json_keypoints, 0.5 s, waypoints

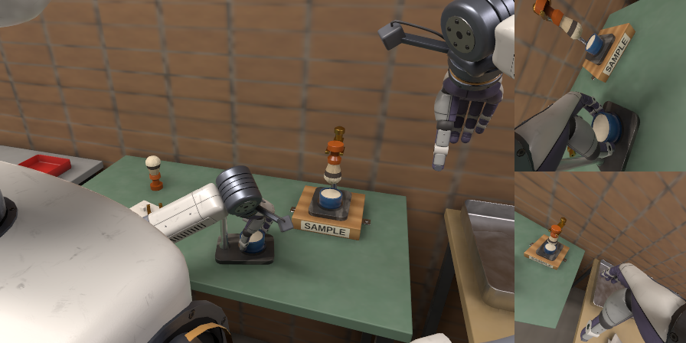R 582 -243 344, 0 0 -100, 100 0 0, 96, tips 15 -12 123, 21 106 124, 4 106 125, -13 107 122, -28 104 102. L 593 104 38, 1 28 -96, -100 6 0, 50, tips 16 -9 125, 24 -75 125, 7 -73 125, -10 -42 56, -22 -41 51. Base. Camera -16 -255 584, 77 44 -47, 49 -87 -1
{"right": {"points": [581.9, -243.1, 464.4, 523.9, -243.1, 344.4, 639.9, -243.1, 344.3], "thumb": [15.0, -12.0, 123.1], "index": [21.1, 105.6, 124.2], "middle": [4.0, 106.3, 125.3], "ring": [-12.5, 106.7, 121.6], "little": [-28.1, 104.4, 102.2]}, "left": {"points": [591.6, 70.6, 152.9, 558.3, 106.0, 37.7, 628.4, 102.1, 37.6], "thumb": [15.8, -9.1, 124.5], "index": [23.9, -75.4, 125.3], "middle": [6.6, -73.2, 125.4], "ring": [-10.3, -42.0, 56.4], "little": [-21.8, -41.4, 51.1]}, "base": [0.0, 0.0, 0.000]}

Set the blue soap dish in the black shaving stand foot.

{"right": {"points": [581.7, -243.2, 464.4, 523.7, -243.2, 344.4, 639.7, -243.2, 344.4], "thumb": [14.9, -12.0, 123.1]}, "left": {"points": [591.8, 70.3, 159.2, 552.1, 105.9, 44.0, 634.7, 101.7, 44.0], "thumb": [15.6, -1.1, 124.0], "index": [23.9, -84.5, 125.4], "middle": [6.6, -83.6, 125.3], "ring": [-10.4, -41.6, 57.4], "little": [-21.3, -41.5, 51.0]}, "base": [0.0, 0.1, 0.000]}
